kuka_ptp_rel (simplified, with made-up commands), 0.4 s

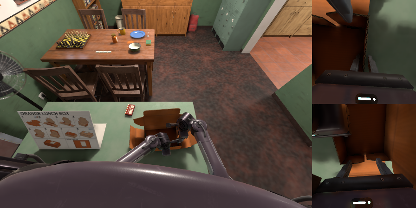R joints 3 4 -16 82 -39 -82 -49, 418 -111 81, -1 0 -100, 98 22 -1, 75. L joints 0 4 -41 75 -20 -62 -18, 325 -41 17, 3 -18 -98, -98 -21 1, 24. Torso joints 931. Base. Camera 120 10 851, 56 7 -82, 13 -99 0

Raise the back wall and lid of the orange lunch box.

R: GRIP(73.6)
L: PTP_REL {A1 -0.67, A2 0.82, A3 -0.25, A4 2.88, A5 -0.25, A6 -1.97, A7 0.24}
L: GRIP(32.2)
